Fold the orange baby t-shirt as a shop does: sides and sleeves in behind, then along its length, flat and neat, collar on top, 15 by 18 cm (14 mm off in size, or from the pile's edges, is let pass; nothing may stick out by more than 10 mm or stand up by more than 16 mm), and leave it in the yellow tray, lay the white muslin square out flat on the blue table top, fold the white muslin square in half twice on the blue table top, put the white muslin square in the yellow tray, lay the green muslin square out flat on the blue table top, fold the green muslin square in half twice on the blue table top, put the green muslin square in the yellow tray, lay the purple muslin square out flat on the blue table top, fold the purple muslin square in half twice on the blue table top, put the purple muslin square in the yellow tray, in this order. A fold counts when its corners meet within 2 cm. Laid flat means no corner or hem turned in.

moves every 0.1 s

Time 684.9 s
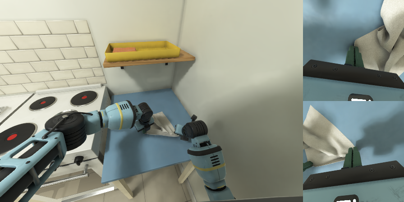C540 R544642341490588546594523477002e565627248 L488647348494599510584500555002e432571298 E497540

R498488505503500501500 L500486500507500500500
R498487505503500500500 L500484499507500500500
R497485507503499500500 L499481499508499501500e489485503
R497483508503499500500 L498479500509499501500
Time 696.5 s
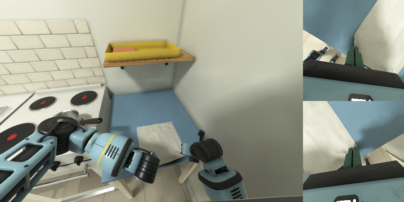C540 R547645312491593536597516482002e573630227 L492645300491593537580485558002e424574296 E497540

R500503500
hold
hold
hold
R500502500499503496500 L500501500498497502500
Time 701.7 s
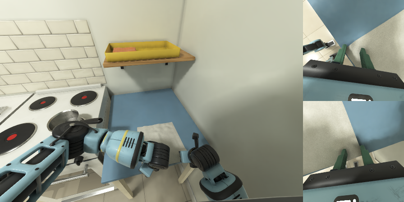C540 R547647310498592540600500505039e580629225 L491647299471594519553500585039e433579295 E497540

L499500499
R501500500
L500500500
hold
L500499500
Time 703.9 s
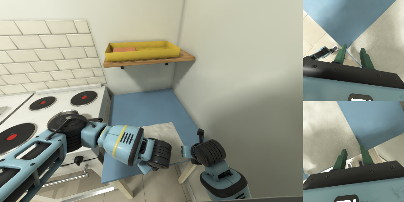C540 R547638310496592540599508493039e576629228 L491638299470593523570505571039e433573298 E497540

R499501500499508504500 L500499501498514504500
R500500500500508505500 L500500501499514504500
R500500499500508505500 L500500500499514504500
R500500499499508505500 L499500500499515504500e503491503
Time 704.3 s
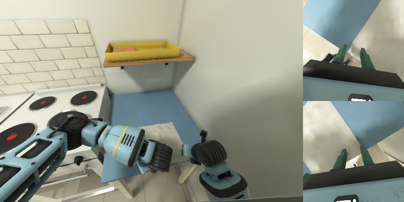C540 R547638310494592540598514483039e572630226 L491638299469591527581511557039e434570299 E497540

R500500500499508505503 L499500501498516504500
R500500500500508505500 L499500501498516504500
R499500500500509506500 L500499500498516505500
R499500500499509506500 L500500500499517505500
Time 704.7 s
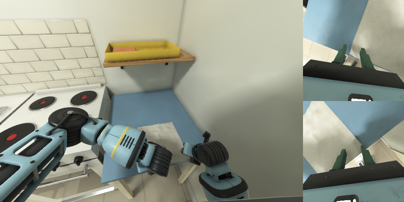C540 R547638309491591540593522470042e568630224 L490638299470590532592519533039e435567300 E497540

R500500500499509506500 L500500500499517505500
R500500500499510506500 L500500500498517505500
R499500499500510506500 L500499500498518505503e503489502
R499500499500509506500 L500500501498518505500
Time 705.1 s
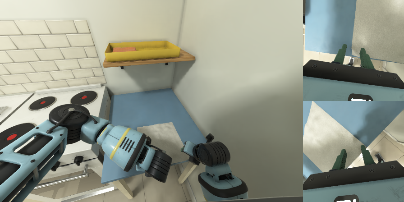C540 R547638309489591540586529458042e563630223 L491638299472589537596525511039e437563300 E497540

R500500500500509506500 L500500501499517505500
R500500500499509506500 L500500500499517505500
R500500500499510506500 L501500499498518505500
R500500499500509506500 L501500500498517505500e503489502
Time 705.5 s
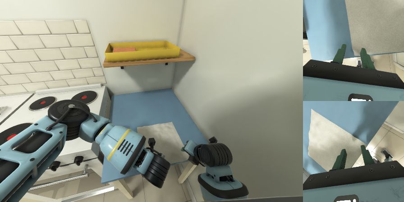C540 R547638309486590541575537445042e558630221 L491638300476587542592534482042e438560301 E497540

R500501499500509506500e494499495 L500500500499517505500
R500500500500509506500e502500496 L501500499499517505500
R500500500500509506500e507500497 L501500499499517505500
R500500500500509506500 L500500500499516505500
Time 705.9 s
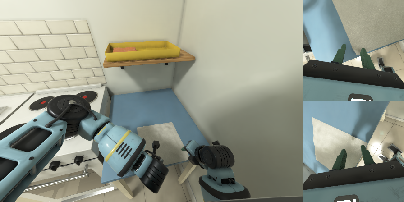C540 R547638309483588544563543436042e558630219 L491638299481587546582540459042e439556302 E497540

R500500499500508506500 L500500500499515505500
R500500499500508505500e501499495 L501500499499515505500
R500500500500508505500e509500495 L501500499499515505503
R500500500501508505500 L501500499499514505500
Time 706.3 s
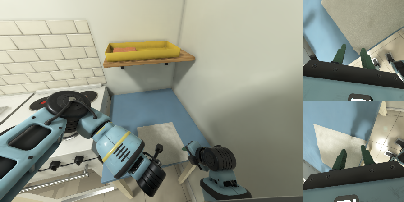C540 R547639309482587546551548429042e558630217 L491638299485586549567545441043e440553302 E497540

R500500499501507505500 L500501499499513505500
R500500499500507505500 L500500499500513505500
R500500500500507505503 L501500499500512505500
R500500500501506505500e499500494 L501500499500511505500
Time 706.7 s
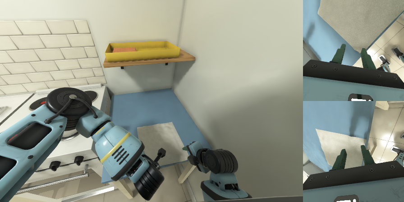C540 R547639309480585548539552424045e555629215 L491638299488585551551549430045e442550302 E497540

R501500499501506504500e505500493 L501500498500511504500
R501500499501505504500e506500493 L501500498500510504500
R500500499501505504500e505499494 L500500499500509504500
R500501499501504504500 L500501499500508504500
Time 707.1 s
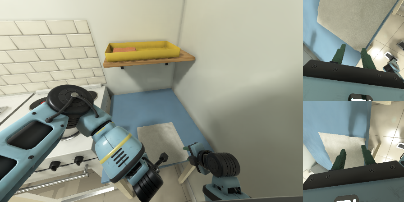C540 R547639309478583551530555422045e557629212 L492638298490584553537552423045e444548302 E497540

R500500500501504503500 L501501499501507503500
R501500499501504503500e500499494 L501501498501506503500
R501500499502503503500e505499493 L500500498501506503503
R501500499502503503500 L500500499501505503500
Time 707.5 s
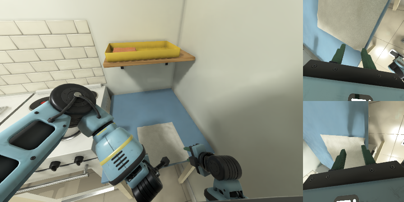C540 R547639308477581554523558422045e558629209 L492639298492583555526555421048e446547302 E497540

R500500499 L500500499501504503500
R500500499501502502500 L500500499502503503500
R500500499502502502500 L500500499502503503500
R500501499502501502500 L501501498502502502500
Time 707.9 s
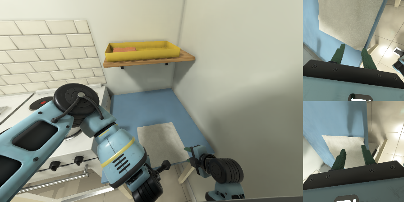C540 R547639308477579556518561423045e557628207 L492639297491582557520558421048e449547301 E497540

R500501499502501501500 L501501499502501502500e503506500
R501501499502501501500 L500501499502501502500e500510500
R501501499 L500502498502501502500e498511500
R501502498502500501500 L501503497502501501500e499512499
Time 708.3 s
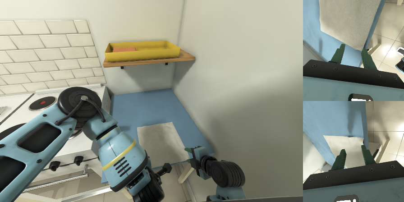C540 R548639307476577559516563424045e556628204 L492639296489580560517561422048e449550301 E497540

R501504498502501501500 L501503498502501501500e500512499
R501505498501501501500 L501504498502501501500e502510499
R501504498502500501500 L501504498503501501500e504508499
R501504498 L501505498e503510499
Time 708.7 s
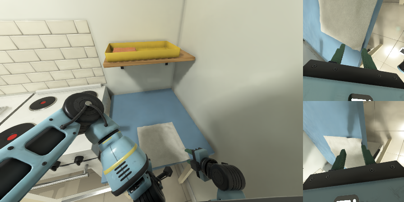C540 R548641307475575561515565426045e557627201 L493641296489577562515563424048e450555301 E497540

R501505497502500500500 L501505497502500500503e501512499
R501504498502501500500 L501504498502500500500e502510498
R500504498 L501504498503500500500
R501505498501500501500 L501505498
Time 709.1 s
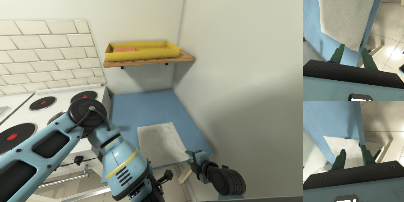C540 R548642306475574563514567427045e556626198 L493643295489576565514565426051e451559300 E497540

R501505498502499501500 L501505497502500500500
R501504498502500500500 L501504498502500500500
R501504498502500500500 L501504498502500500500
R501504498 L501504498502499500500
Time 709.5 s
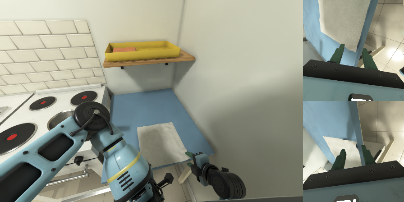C540 R549644305474572565514569429045e557625195 L493645294489573567514568428051e453561299 E497540

R501504498 L501504498502499500500e499512498
R501504498501499499500 L501503498e495514498
R500503498502499499500 L500503498501499500500e495513498
R500502499 L500503499502499500500
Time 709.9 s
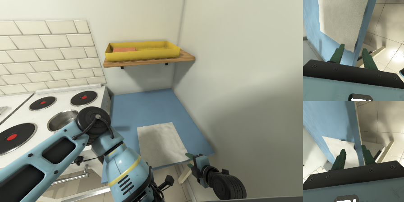C540 R549646304474571566516570430045e558624193 L494646293488572569515570430051e452566298 E497540

R501502499501500500500 L500503499
L500501499501500500500
L500500500
hold
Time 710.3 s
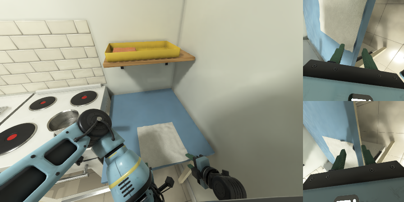C540 R549646304474570566516571431045e558623192 L494647293488571570516571431051e452568298 E497540

hold
R500503500 L500502500
R500505501501500500500 L499505501501500500500
R500507501502500501500 L499507501502500500500
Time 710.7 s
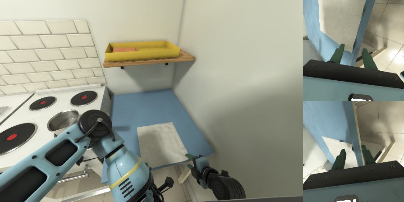C540 R549648304474570567516571432045e558623191 L493648293488570570516571432051e453568298 E497540

R500508501502500501500 L499508501502500501503
R501508501502500500500 L499508501502500501500
R501508501502500500500 L498508502502500500500e496512497
R500507501502500500500 L499507502502500500500e493514497
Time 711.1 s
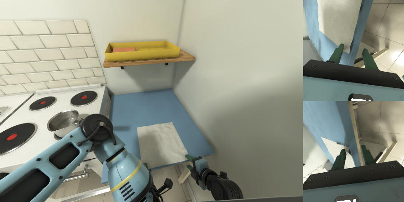C540 R549651305474568569515573434045e559623190 L493652294487568572515574434054e453572297 E497540

R500505501502500500500 L499506501e494512497
L500503501501500500500e497506498
hold
hold
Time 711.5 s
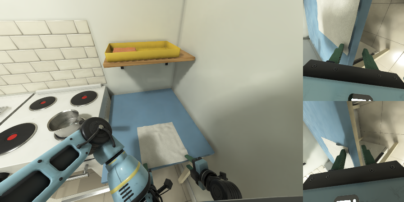C540 R549652305474566570515575435045e560622189 L493653294487567573515574435054e451575296 E497540

R500501500500500501497 L500499499501500500496
R501500499501500501500 L500498498502500501490
R501500498502500500495 L501498498502500501500
R501500498502500500491 L501499498502500500493
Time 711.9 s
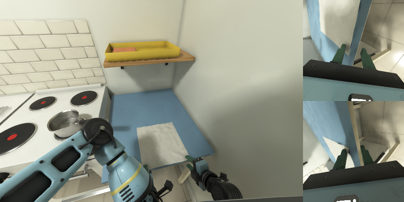C540 R550651305473564572515577438035e560622188 L493652294486564575515576437039e452576296 E497540

R500500498502500501500 L500498498503500500500
R500501498502500501495 L500499497503500501493
R501500497503500501500 L501498497503500501500
R501501497502500501495 L501499496502500501495
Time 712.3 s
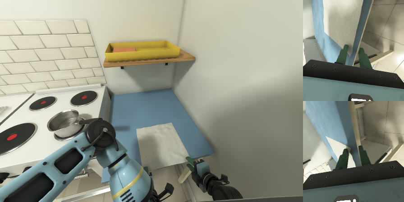C540 R550650304472560575513580441026e562621186 L493651292486561578514580441027e454577295 E497540

R501500497502500500500 L501498497502500501500
R501501497502500500496 L500499498502500500496
R500500498 L500498499503500500500
R500501498501500501500 L501499498
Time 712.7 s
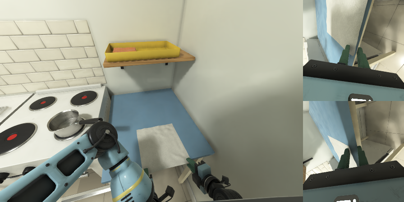C540 R550650303472558577513582444022e563620184 L493650291486558580513582444022e456578294 E497540

L501499499
hold
hold
hold
R500499500500500500494 L500498500501500500494
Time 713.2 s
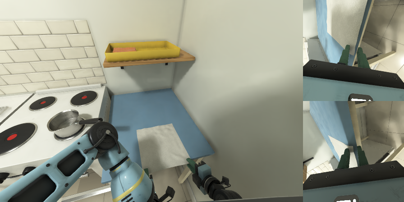C540 R550650303471557577512582444023e563619183 L493650291485558580513582444022e456578294 E497540

R500497500500500500488 L500496500501500500488
R500497500 L500495501
R500495502499500500496 L500496501499500500497
R499495502499500500497 L499496502
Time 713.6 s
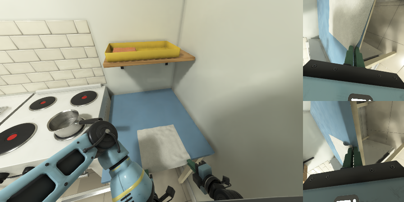C540 R550649303471557577513582444003e563619183 L493648291486557581513582444005e456577294 E497540

R499496502500500500495 L499496502500500501495
R499496502 L499496502
R500496501 L500496501
R500497501 L500498501
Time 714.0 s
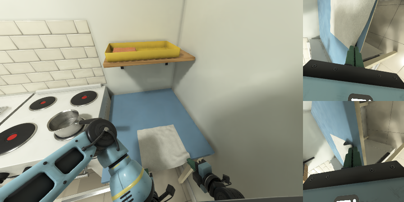C540 R550647304471557577513582444002e562620184 L493647292485557581512582444002e456576295 E497540

hold
hold
hold
hold
R500496500 L500496501499500499500
